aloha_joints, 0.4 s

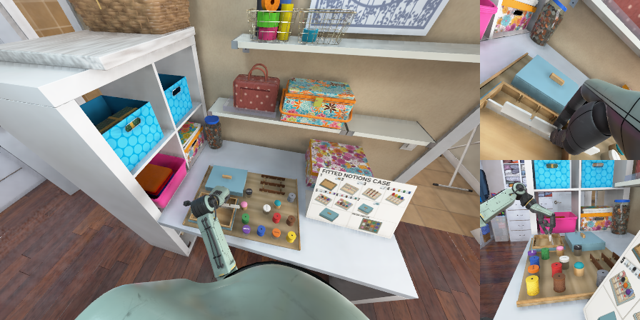R joints -59 2 115 -30 -86 38, 404 365 106, 9 -2 -100, 97 24 8, 0, tips 19 44 148, 22 64 150, 8 52 83, -13 49 74. Torso joints 656. Base. Head 33 46. Camera 98 43 877, 59 37 -72, 54 -84 0
[-1.035, 0.030, 2.009, -0.516, -1.507, 0.668, 0.00, 0.019, 0.044, 0.148, 0.022, 0.064, 0.150, 0.008, 0.052, 0.083, -0.013, 0.049, 0.074, 0.656, 0.000, 0.000, 0.000, 0.568, 0.801]

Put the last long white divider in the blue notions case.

[-1.165, 0.020, 1.986, -0.574, -1.547, 0.783, 0.00, 0.020, 0.047, 0.148, 0.023, 0.061, 0.150, 0.008, 0.052, 0.083, -0.013, 0.050, 0.075, 0.656, 0.000, 0.000, 0.000, 0.568, 0.801]
